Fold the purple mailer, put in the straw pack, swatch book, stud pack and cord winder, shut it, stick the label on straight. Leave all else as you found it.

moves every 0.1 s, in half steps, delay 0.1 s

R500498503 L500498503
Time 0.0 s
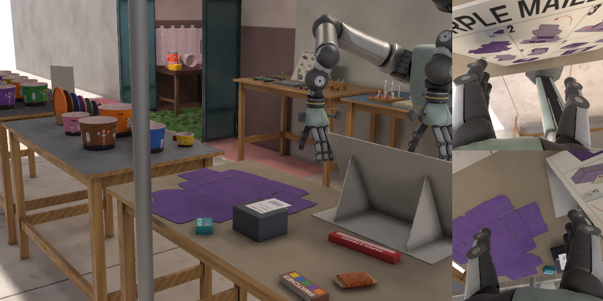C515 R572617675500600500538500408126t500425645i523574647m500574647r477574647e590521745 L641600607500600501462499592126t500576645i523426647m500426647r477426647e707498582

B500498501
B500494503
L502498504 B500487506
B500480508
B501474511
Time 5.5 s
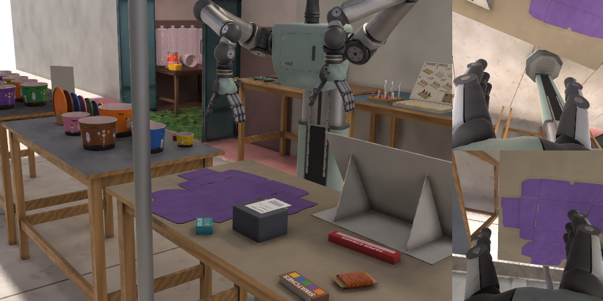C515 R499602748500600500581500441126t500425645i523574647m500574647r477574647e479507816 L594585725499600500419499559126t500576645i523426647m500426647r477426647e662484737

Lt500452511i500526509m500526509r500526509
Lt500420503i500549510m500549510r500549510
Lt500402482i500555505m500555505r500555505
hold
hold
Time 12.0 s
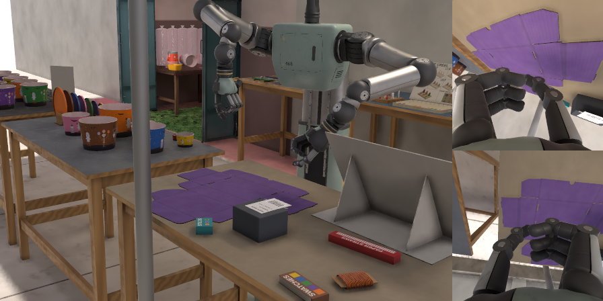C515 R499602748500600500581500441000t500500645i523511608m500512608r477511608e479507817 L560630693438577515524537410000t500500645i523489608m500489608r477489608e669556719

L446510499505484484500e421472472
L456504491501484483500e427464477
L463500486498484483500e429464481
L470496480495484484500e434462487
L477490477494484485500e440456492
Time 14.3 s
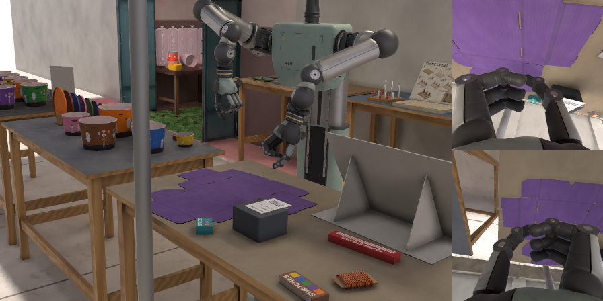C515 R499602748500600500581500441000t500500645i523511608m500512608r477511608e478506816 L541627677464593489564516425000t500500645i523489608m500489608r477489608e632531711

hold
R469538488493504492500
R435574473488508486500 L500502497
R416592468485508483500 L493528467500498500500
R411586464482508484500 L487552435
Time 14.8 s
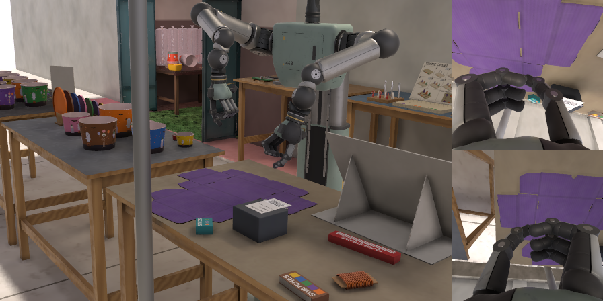C515 R493610745505600496579493439000t500500645i523511608m500512608r477511608e475513817 L542627676464593489564516425000t500500645i523489608m500489608r477489608e632531711

R410584463483510482500 L489562416
R414578464485508483500 L489556416499500502500
R417580467484508485500 L492566431
R423584469484510485500 L495572448
R437600477482510484500 L498548473
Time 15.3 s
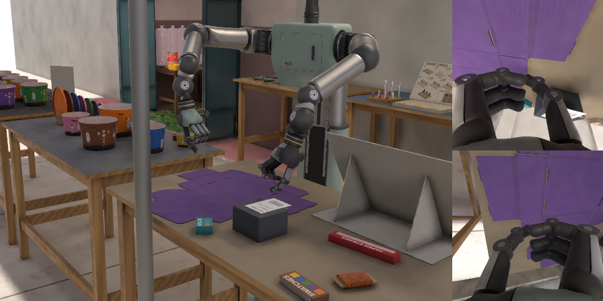C515 R470633733520596482571473435000t500500645i523511608m500512608r477511608e470533817 L538643656464593490564517425000t500500645i523489608m500489608r477489608e616545712

R459600484483508487500 L499512494
R481566495489504491500 L504498501
R497522500
hold
L502498504
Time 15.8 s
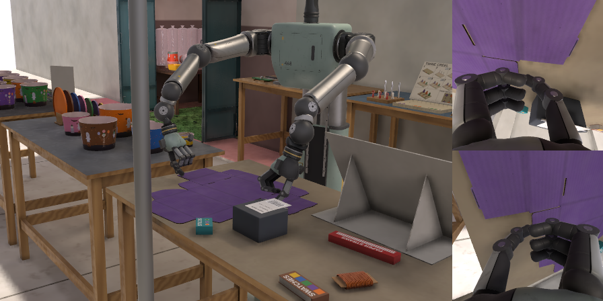C515 R460652729529591471564459435000t500500645i523511608m500512608r477511608e473552813 L537649651463592489564517425000t500500645i523489608m500489608r477489608e610551714

hold
hold
R504498505
hold
R504496505
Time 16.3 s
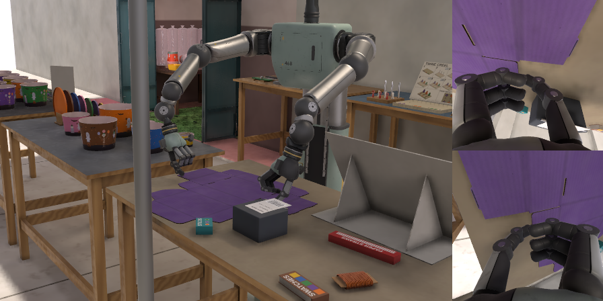C515 R460652729529591471564459435000t500500645i523511608m500512608r477511608e473552814 L537649651463592489564517425000t500500645i523489608m500489608r477489608e610551714

hold
hold
hold
R504514505 L498512509
R504528505 L496528512
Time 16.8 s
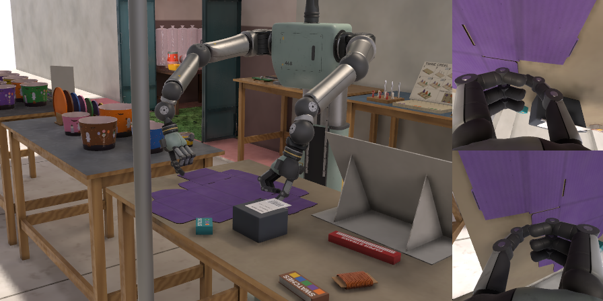C515 R460652729529591471564459435000t500500645i523511608m500512608r477511608e472551814 L537649651463592489565517425000t500500645i523489608m500489608r477489608e610551714

R504532505500502500500e514522488 L496530512
R502520504 L500520507
R502508504 L503510502
hold
Lt500501501
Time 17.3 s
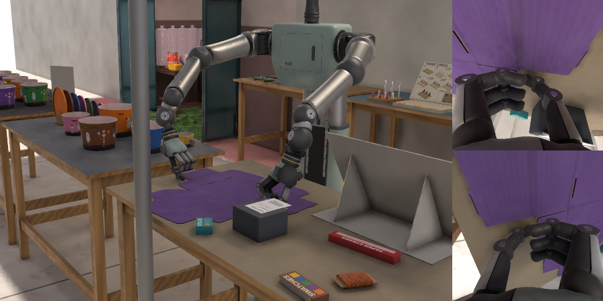C515 R461657730528591470563459434000t500502644i523511608m500512608r477511608e473555813 L536655653463592489565517425000t500499644i523489608m500489608r477489608e608556716

Rt500497502
R506502502 L501500508
R522502501t500496502 L502500524t500502502
R536500502 L502498537
R531500506500498500500t500495502 L506498535t500502502e519486492
R514500511 L510500526500498500500e513492493
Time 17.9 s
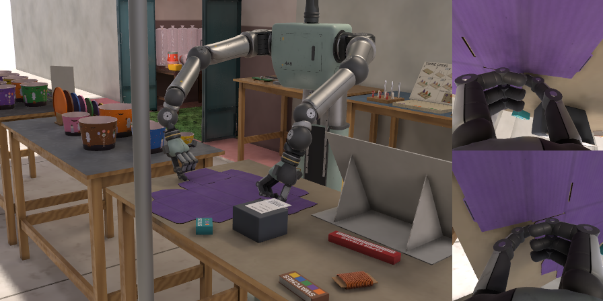C515 R463657729528591470563459434000t500502644i523511608m500512608r477511608e472554814 L536655655463592489565517425000t500499644i523489608m500489608r477489608e611554714

R508502516500496500500t500496502 L512502530500496500500e520494493
R506502522501494498500t500496502 L516502538500494500500e527490491
R506502528501492498500 L522502550501492498500e536490492
R508502532500490500500 L526502558501492498500
R508504536500490500500 L528502565503492500500
